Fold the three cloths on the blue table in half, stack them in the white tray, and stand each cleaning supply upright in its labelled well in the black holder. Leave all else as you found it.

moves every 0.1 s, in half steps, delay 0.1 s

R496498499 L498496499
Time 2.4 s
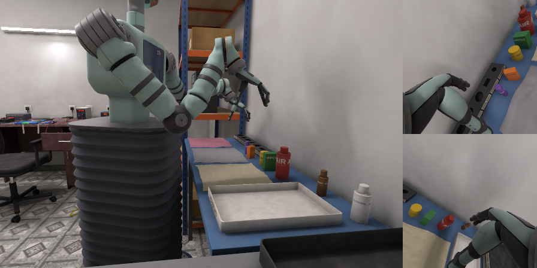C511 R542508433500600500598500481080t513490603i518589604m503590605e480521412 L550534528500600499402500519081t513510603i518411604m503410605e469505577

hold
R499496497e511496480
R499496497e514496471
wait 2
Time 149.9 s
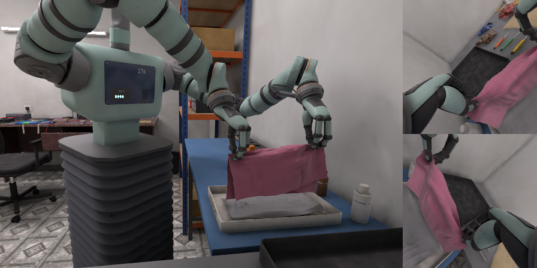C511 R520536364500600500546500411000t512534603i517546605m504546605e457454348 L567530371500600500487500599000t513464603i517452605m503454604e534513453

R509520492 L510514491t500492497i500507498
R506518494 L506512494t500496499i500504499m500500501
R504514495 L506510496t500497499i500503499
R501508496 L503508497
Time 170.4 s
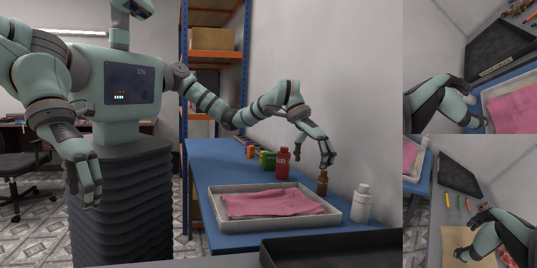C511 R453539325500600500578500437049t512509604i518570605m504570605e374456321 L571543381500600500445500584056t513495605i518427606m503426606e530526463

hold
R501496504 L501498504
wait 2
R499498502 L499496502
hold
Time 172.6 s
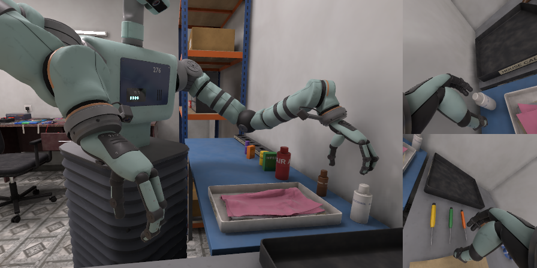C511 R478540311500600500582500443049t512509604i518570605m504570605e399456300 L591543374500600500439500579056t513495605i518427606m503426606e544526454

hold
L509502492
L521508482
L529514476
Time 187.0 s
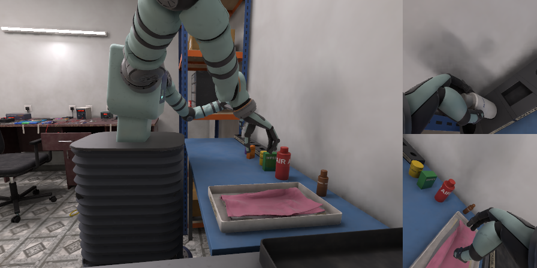C511 R542539397500600500600500508049t512509604i518570605m504570605e488456339 L571555585500600500405500470029t513484604i518442605m503442605e479531570

L498504499
hold
hold
L498498499
L498492499
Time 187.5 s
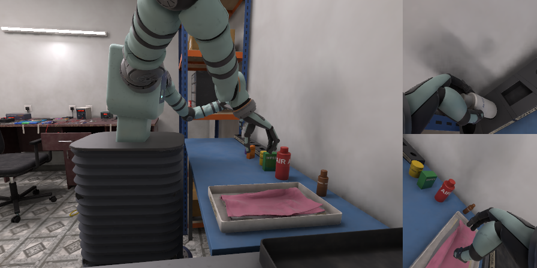C511 R542539397500600500600500508049t512509604i518570605m504570605e488456339 L571555585500600501405500470029t513484604i518442605m503442605e479531570

hold
L497494501
hold
hold
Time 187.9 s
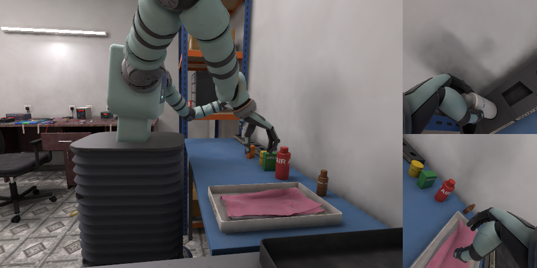C511 R542540397500600500600500508049t512509604i518570605m504570605e488456339 L571554585500600500405500470029t513484604i518442605m503442605e479531571

L498498499
L498502499
L498504499
L498502499
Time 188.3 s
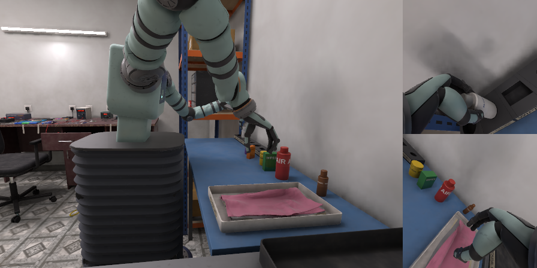C511 R542539397500600500600500508049t512509604i518570605m504570605e488456339 L571555585500600500405500470029t513484604i518442605m503442605e478531570

hold
hold
hold
L498500499
L498504499
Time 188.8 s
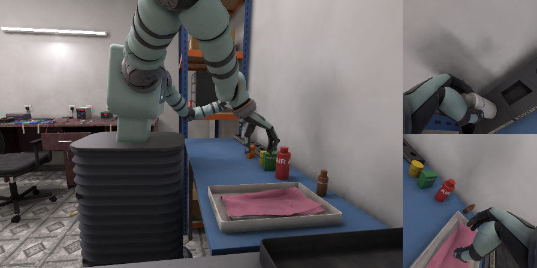C511 R542539397500600500600500508049t512509604i518570605m504570605e488456339 L571556585500600500405500470029t513484604i518442605m503442605e478532570

L498506499
L497508501
L497508501
L498506499
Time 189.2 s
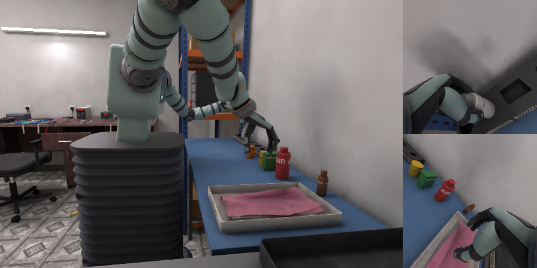C511 R542539397500600500600500508049t512509604i518570605m504570605e488456339 L571558585500600500405500470029t513484604i518442605m503442605e478532570

L498504499
L498502499
hold
hold
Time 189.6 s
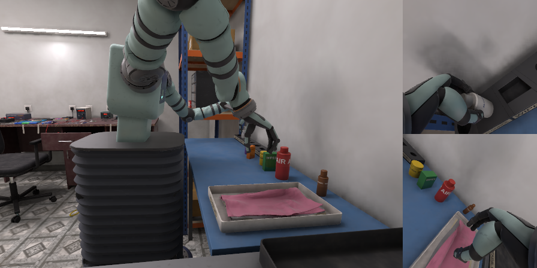C511 R542539397500600500600500508049t512509604i518570605m504570605e488456339 L571560585500600500405500470029t513484604i518442605m503442605e478533570

hold
L498498499
L498500499
L498500499
hold
L498498499
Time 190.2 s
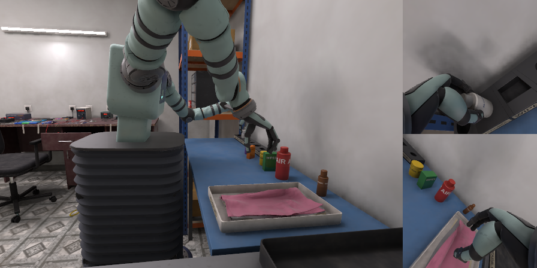C511 R542539397500600500600500508049t512509604i518570605m504570605e488456339 L571560585500600500405500470029t513484604i518442605m503442605e478533570

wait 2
Lt501490499i499507499m500504499
Lt500497500i500502500m500501500
Lt500501500i500499500m500499500
Lt500501500i500499500
Lt500501500i500498500m500498500
Lt500502500i500498500m500497500
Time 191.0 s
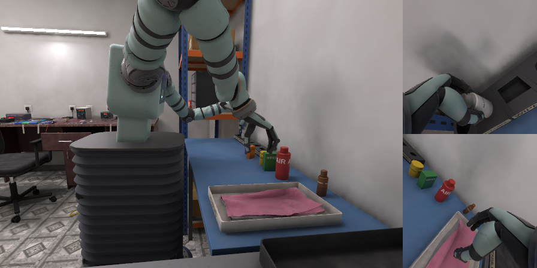C511 R542540397500600500600500508049t512509604i518570605m504570605e488456339 L571560585500600500405500470032t513486604i518440606m503441605e478533570

Lt500505500i500493500m500493500
Lt500508500i500490500m500489500
Lt500506500
Lt500502500
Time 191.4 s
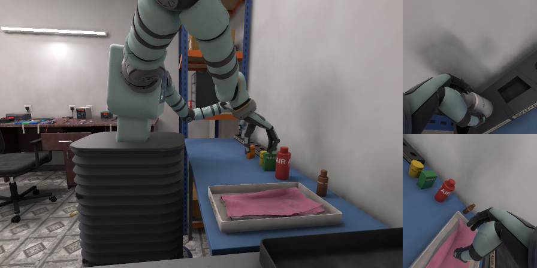C511 R542540397500600500600500508049t512509604i518570605m504570605e488456339 L571560585500600500405500470046t513491605i518432606m503433606e478533570

hold
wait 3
L498492499
L498486499
L498482499
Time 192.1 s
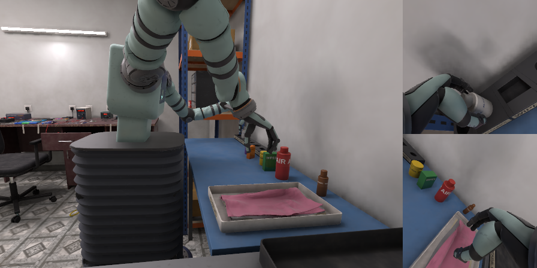C511 R542539397500600500600500508049t512509604i518570605m504570605e488456339 L571560585500600500405500470050t513492605i518430606m503429606e478533570

L498482499
L498482499
L498482499
L498482499
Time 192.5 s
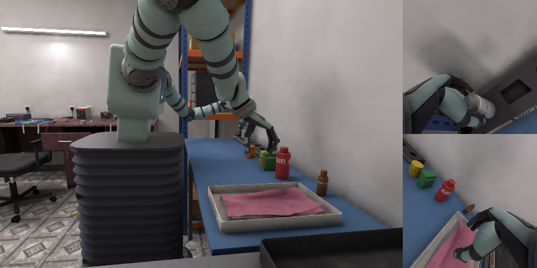C511 R542539397500600500600500508049t512509604i518570605m504570605e488456339 L571557585500600501405500470050t513492605i518430606m503429606e478532570

L498482499
L498480499
L498480499
L496480499
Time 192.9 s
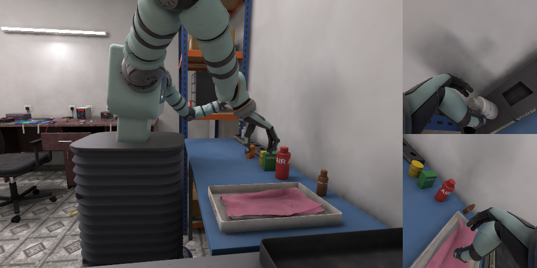C511 R542539397500600500600500508049t512509604i518570605m504570605e488456339 L571553585500600501405500470050t513492605i518430606m503429606e479530571

L497482497
L497482491500502500500
L495480484m501501500
L493480477500502500500
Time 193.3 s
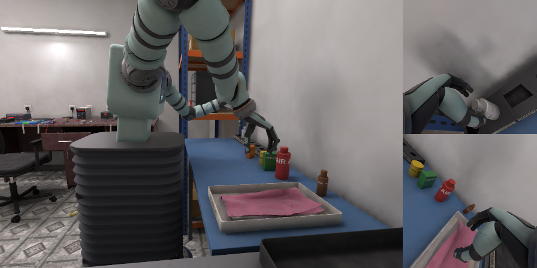C511 R542539397500600500600500508049t512509604i518570605m504570605e488456339 L571550584500600500404500470050t513492605i518430606m503429606e479530571

L493482470500504500500t500498500
L491484463498506499500t500499500i499501500
L491488459498506499500i499500500
L493492458500504500500i500501500
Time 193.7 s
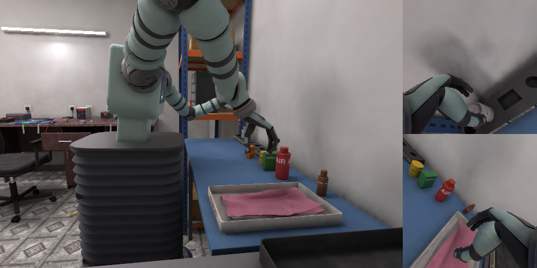C511 R542539397500600500600500508049t512509604i518570605m504570605e488456339 L570546578500600500404500473049t513491605i518430606m504430606e479531571

L493494458500506500500i500499500
L491496457500506500500t500495500i500502500m500502500
L490498454499506502500t500499500m500501500e504514482
L491500451499508502500t500496500i500503500m500502500
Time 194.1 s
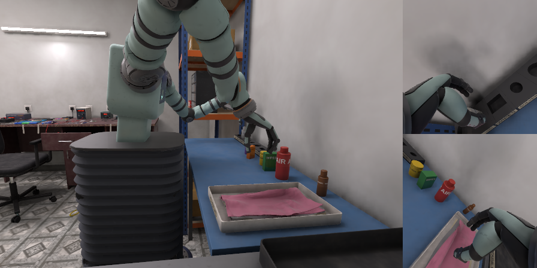C511 R542540397500600500600500508049t512509604i518570605m504570605e488456339 L568546569500600501403501477048t513490605i518430606m504430606e478533569

L491500446500508500500t500501500i500501500
L490502442500508500500
L492500442498508499500t500501500
L493502441498508499500
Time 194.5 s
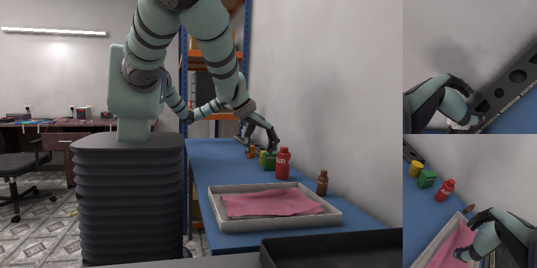C511 R542540397500600500600500508049t512509604i518570605m504570605e488456339 L566546555500600501401500484044t513489605i518432606m504432606e479537564

L491502440500508500500t500499500m500501500
L491502440500508500500i500501500
L492502442500508500500
L491504444498508499500
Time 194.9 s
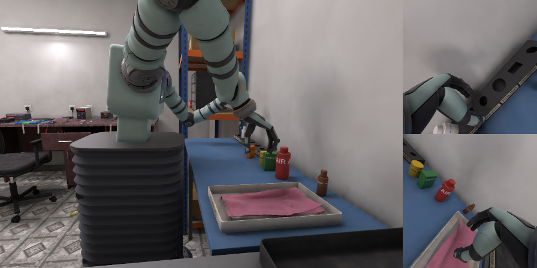C511 R542540397500600500600500508049t512509604i518570605m504570605e488456339 L564548542500600501401500489043t513489605i518432606m504433606e480540560

L491506446497506501500
L492506449499506502500
L493504453
L492504455500504500500
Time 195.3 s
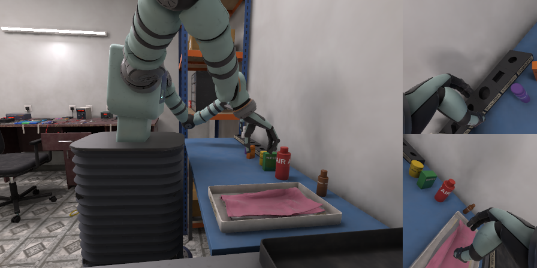C511 R542540397500600500600500508049t512509604i518570605m504570605e488456339 L563549530500600500400500494043t513488605i518433606m504433606e481542555

L493504458
L494506462
L494508466
L496510469
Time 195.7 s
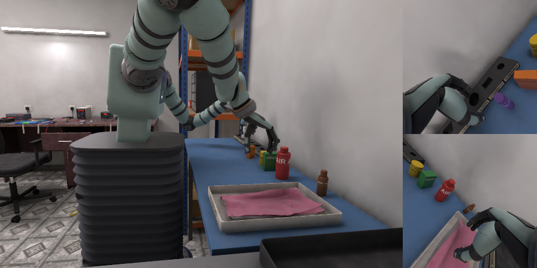C511 R542540397500600500600500508049t512509604i518570605m504570605e488456339 L561551522500600500400500496043t513488605i518433606m504433606e481543551

L496512469
L494514473
L495516477
L497514484
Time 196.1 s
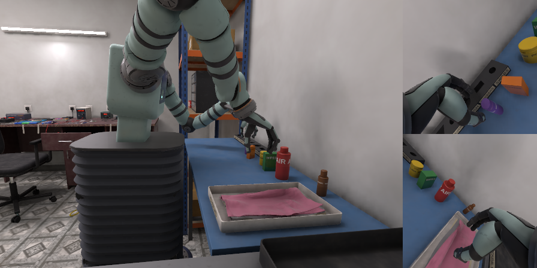C511 R542540397500600500600500508049t512509604i518570605m504570605e488456339 L561554515500600500400500496043t513488605i518433606m504433606e481545548

L497514491
L497514497
L498512499
L497512501
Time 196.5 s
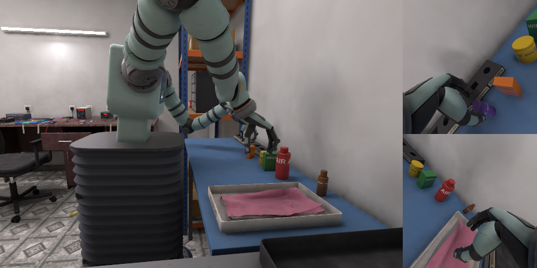C511 R542540397500600500600500508049t512509604i518570605m504570605e488456339 L560558512500600500400500496043t513488605i518433606m504433606e480546547

L497510501
L497504501
hold
hold
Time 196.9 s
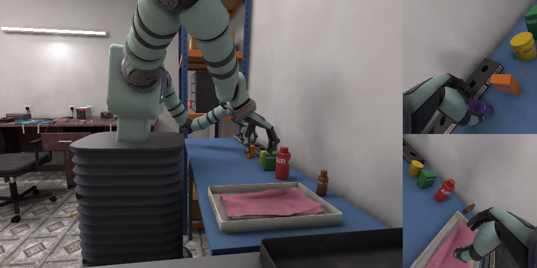C511 R542540397500600500600500508049t512509604i518570605m504570605e488456339 L560560512500600500400500496043t513488605i518433606m504433606e479546547

hold
hold
L499498502
L499498504
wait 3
L497502501
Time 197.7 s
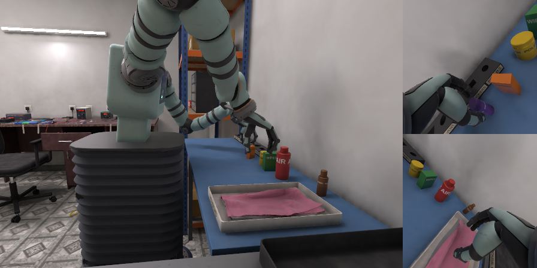C511 R542540397500600500600500508049t512509604i518570605m504570605e488456339 L560561512500600500400500496043t513488605i518433606m504433606e479546547

L497508501
L497510501
L497510501
L500510500
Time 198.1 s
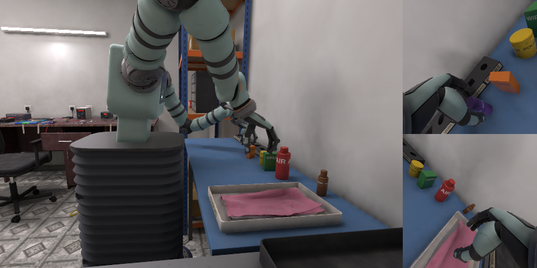C511 R542540397500600500600500508049t512509604i518570605m504570605e488456339 L560563512500600500400500496043t513488605i518433606m504433606e478547547

L500510500
L497504501
hold
hold
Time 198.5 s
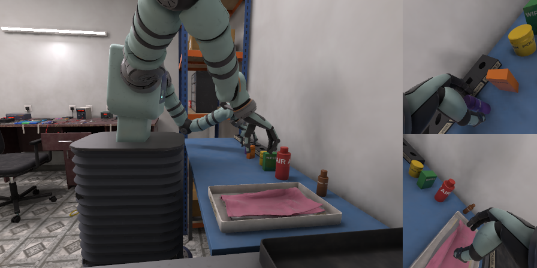C511 R542540397500600500600500508049t512509604i518570605m504570605e488456339 L560565512500600500400500496043t513488605i518433606m504433606e478547548

Lt500497500i500503500m500503500
Lt500495500i500505500m500506500
Li500505500
Lt500495500i500506500m500506500
Lt500496500i500506500m500506500
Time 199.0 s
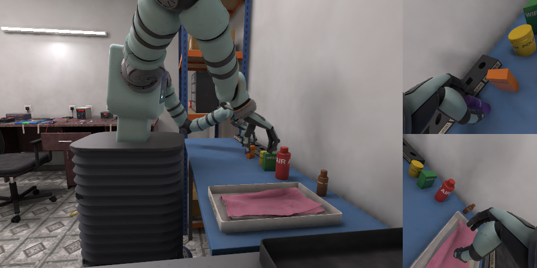C511 R542540397500600500600500508049t512509604i518570605m504570605e488456339 L560565512500600500400500496034t513484605i518438606m504438606e478547548

Lt500496500i500506500m500506500
Lt500496500i500506500m500506500
Lt500495500i500506500m500506500
Lt500495500i500506500m500506500
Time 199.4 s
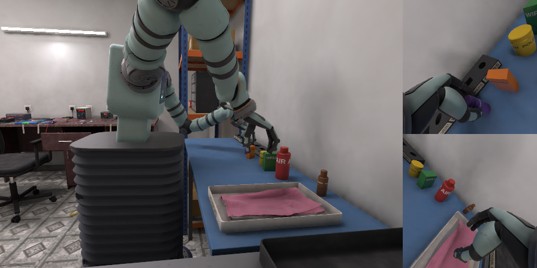C511 R542540397500600500600500508049t512509604i518570605m504570605e488456339 L560565512500600500400500496021t513479605i518446606m504446606e478547548

Lt500495500i500507500m500506500
Lt500497499i500503499m500501499
Lt500493498i500504498m500502498
Lt501488497i500506497m500502498
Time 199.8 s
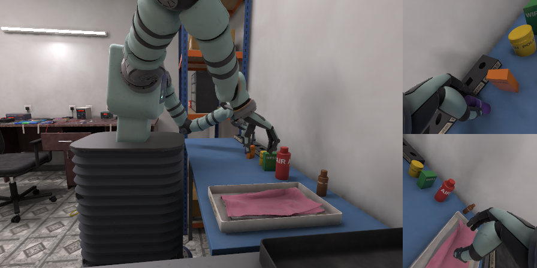C511 R542540397500600500600500508049t512509604i518570605m504570605e488456339 L560565512500600500400500496018t513479605i518448606m504449606e478547548

Lm500503498
Lt501488497i499508498m500504499
hold
hold
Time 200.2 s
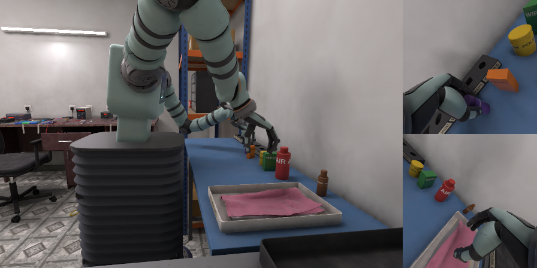C511 R542540397500600500600500508049t512509604i518570605m504570605e488456339 L560565512500600500400500496017t513477605i518448606m504448605e478547548

L498492499
L498484499
L499480502
L499480502
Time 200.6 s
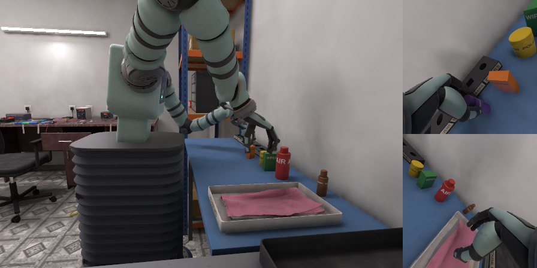C511 R542540397500600500600500508049t512509604i518570605m504570605e488456339 L560563512500600500400500496016t513477605i517448606m504448606e478547547

L499476502
L500474500
L503472499
L507472498
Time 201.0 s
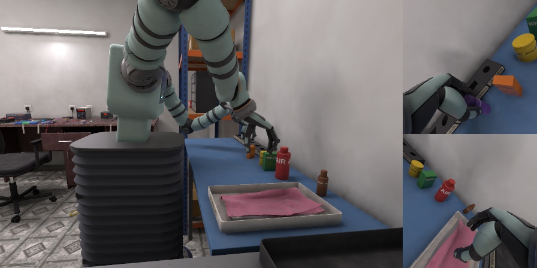C511 R542540397500600500600500508049t512509604i518570605m504570605e488456339 L561558512500600500400500496016t513477605i517448606m504448606e480546547

L518472496500504500500
L531472489500506500500
L539474484501506498500
L542480480501506498500
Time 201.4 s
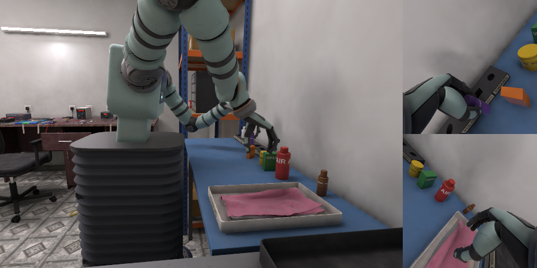C511 R542540397500600500600500508049t512509604i518570605m504570605e488456339 L566553510500600500400500499016t513477605i517448606m504448606e486543545

L543488472500506500500
L543496466498508499500
L541500461498508499500
L536500461501506498500
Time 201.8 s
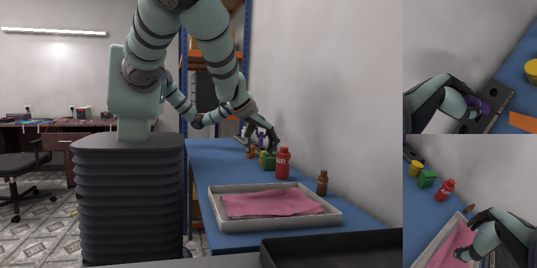C511 R542540397500600500600500508049t512509604i518570605m504570605e488456339 L576551503499600500400499504016t513477605i517448606m504448606e495538540

L529500465501504498500
L519502475498504499500
L511502487
L504504495
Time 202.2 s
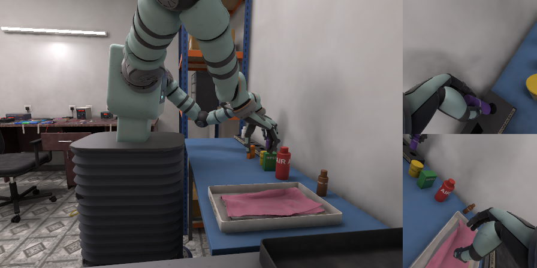C511 R542540397500600500600500508049t512509604i518570605m504570605e488456339 L583552496499600500400499508016t513477605i517448606m504448606e501534535

L498506499t500489497i500508497
L497510501
L497512501501500498500
L497510501
